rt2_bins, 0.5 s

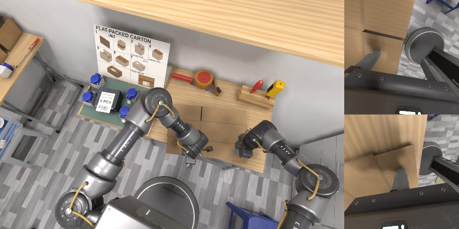R 529 -197 27, -19 2 -98, -93 -33 17, 0. L 402 19 25, 0 -5 -100, -94 -33 2, 109. Base. Camera 240 53 1046, 30 14 -94, 44 -90 1

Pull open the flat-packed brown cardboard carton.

0 134 121 135 128 127 102 255 154 135 134 128 125 101 0 128 128 128
